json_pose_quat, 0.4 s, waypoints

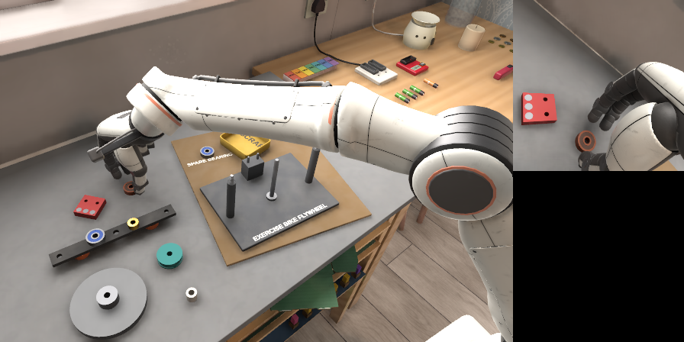R 730 395 38, 0 0 -100, 97 23 0, 44, tips 21 33 176, 34 99 178, 8 98 178, -14 58 86, -31 57 78. Base. Camera 125 488 641, 59 -40 -70, -50 -86 7
{"arm": {"position": [0.730, 0.395, 0.038], "rotation": [0.001, 0.619, 0.785, 0.001], "gripper": 0.044, "thumb": [0.021, 0.033, 0.176], "index": [0.034, 0.099, 0.178], "middle": [0.008, 0.098, 0.178], "ring": [-0.014, 0.058, 0.086], "little": [-0.031, 0.057, 0.078]}, "base": [0.000, 0.000, 0.000]}

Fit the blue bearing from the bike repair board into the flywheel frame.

{"arm": {"position": [0.730, 0.395, 0.047], "rotation": [0.001, 0.619, 0.785, 0.000], "gripper": 0.042, "thumb": [0.021, 0.034, 0.176], "index": [0.034, 0.098, 0.178], "ring": [-0.014, 0.057, 0.093], "little": [-0.030, 0.056, 0.084]}}
